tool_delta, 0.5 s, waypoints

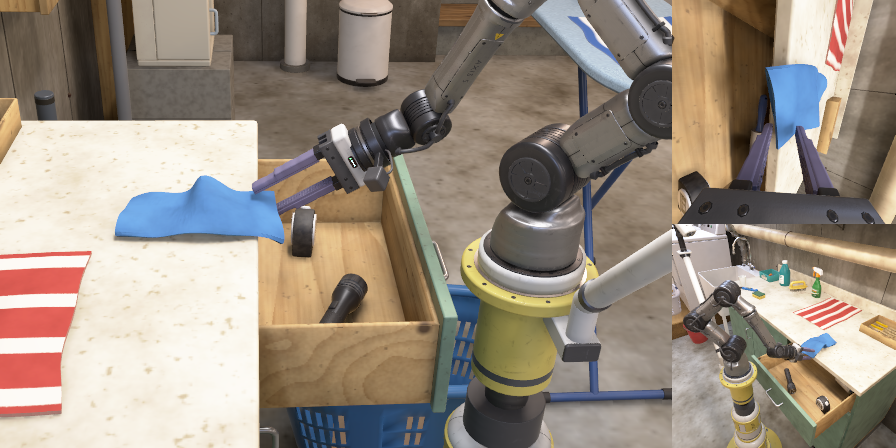R -72 563 1018, -86 50 -7, -50 -87 -4, 33. Camera 1473, 2 51 86, 100 -4 0

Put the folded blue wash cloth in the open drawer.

R500504497500500500496
